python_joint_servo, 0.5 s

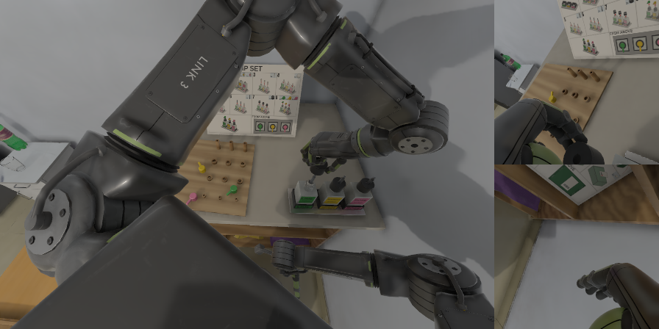R joints 57 2 -126 93 -135 95 -82, 241 -77 686, -36 -56 -75, 91 -4 -41, 96, tips 15 -12 123, 21 106 124, 4 106 125, -13 107 122, -28 104 102. L joints 118 3 -120 94 109 -98 165, 428 68 1032, -1 -1 -100, -5 -100 1, 32, tips 15 -22 124, 24 -68 125, 6 -68 125, -10 -43 56, -22 -42 51. Torso joints 458. Base. Head 37 53. Camera 82 45 1418, 47 36 -80, 61 -79 0
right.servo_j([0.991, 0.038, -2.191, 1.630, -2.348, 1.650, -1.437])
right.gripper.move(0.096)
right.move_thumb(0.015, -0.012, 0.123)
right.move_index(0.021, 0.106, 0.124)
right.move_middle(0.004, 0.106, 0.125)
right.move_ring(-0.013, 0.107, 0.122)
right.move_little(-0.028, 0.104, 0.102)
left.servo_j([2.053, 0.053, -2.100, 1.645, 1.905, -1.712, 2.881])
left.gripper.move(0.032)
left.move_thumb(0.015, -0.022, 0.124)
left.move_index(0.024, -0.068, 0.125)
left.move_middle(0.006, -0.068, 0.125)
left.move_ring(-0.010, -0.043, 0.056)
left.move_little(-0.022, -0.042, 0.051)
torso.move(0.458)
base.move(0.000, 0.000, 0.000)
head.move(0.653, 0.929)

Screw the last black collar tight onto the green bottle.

left.servo_j([1.991, 0.028, -2.132, 1.613, 1.859, -1.679, 2.895])
left.gripper.move(0.017)
left.move_thumb(0.016, -0.036, 0.121)
left.move_index(0.023, -0.063, 0.124)
left.move_middle(0.005, -0.061, 0.123)
left.move_ring(-0.011, -0.042, 0.056)
left.move_little(-0.021, -0.042, 0.051)
